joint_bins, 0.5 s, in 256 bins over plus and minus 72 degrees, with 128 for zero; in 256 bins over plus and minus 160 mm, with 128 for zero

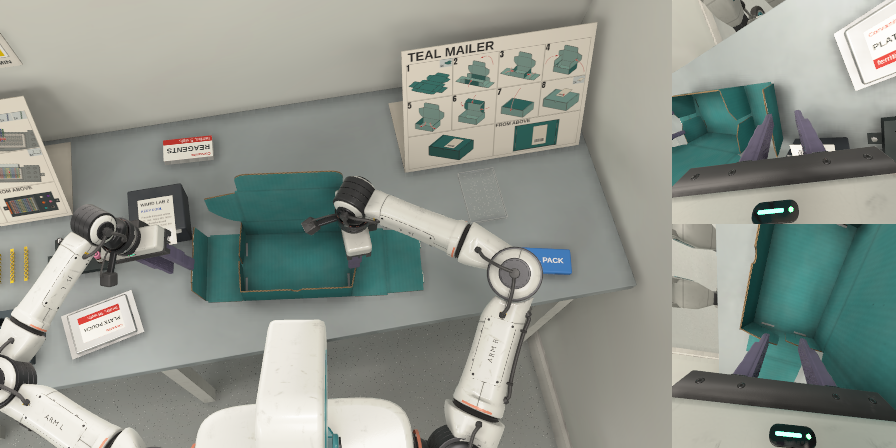R joints 111 25 -107 89 -70 83 -37, 484 -105 84, -1 1 -100, 99 12 -1, 55. L joints 90 61 -83 94 -70 85 -148, 476 260 72, -1 -38 -92, 2 92 -38, 41. Torso joints 297. Base. Camera -2 -46 1427, 38 -2 -93, -6 -100 0

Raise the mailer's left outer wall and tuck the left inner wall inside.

128 128 128 129 128 128 128 110 132 128 131 127 130 134 129 80 128 128 128 128
